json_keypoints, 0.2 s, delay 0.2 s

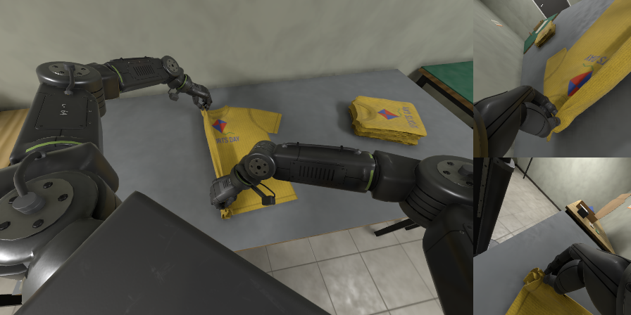R 264 162 53, 0 0 -100, -69 72 0, 0, tips 14 36 103, 18 47 106, 5 44 104, -11 39 103, -23 41 92. L 568 456 53, 5 5 -100, -70 72 0, 0, tips 14 -36 102, 18 -49 105, 4 -48 105, -11 -43 103, -23 -44 92. Base. Head 30 55. Camera 116 39 560, 49 28 -82, 50 -87 0
{"right": {"points": [263.4, 162.3, 173.4, 270.5, 155.1, 53.4, 256.6, 169.5, 53.4], "thumb": [14.5, 35.7, 103.1], "index": [18.4, 46.6, 106.0], "middle": [5.0, 44.4, 104.5], "ring": [-10.7, 39.3, 102.6], "little": [-22.7, 40.6, 91.9]}, "left": {"points": [561.4, 450.1, 172.8, 560.6, 462.8, 53.0, 574.5, 448.5, 53.1], "thumb": [14.4, -36.4, 102.3], "index": [18.3, -49.2, 105.4], "middle": [3.8, -47.9, 104.9], "ring": [-11.1, -42.8, 102.6], "little": [-23.1, -43.6, 92.1]}, "base": [0.0, 0.0, 0.000], "head": [0.523, 0.960]}

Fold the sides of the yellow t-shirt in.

{"right": {"points": [244.1, 181.5, 155.1, 251.5, 174.3, 35.1, 237.4, 189.0, 35.1], "thumb": [18.8, 70.2, 79.9], "index": [15.5, 22.5, 93.4], "middle": [4.3, 34.7, 99.1], "ring": [-10.7, 39.1, 102.5], "little": [-22.6, 40.6, 91.9]}, "left": {"points": [543.1, 470.5, 154.6, 542.1, 483.4, 34.9, 556.0, 469.0, 34.9], "thumb": [18.7, -68.9, 80.4], "index": [16.5, -26.0, 94.0], "middle": [4.1, -37.5, 99.5], "ring": [-11.0, -42.3, 102.4], "little": [-23.0, -44.1, 92.1]}}
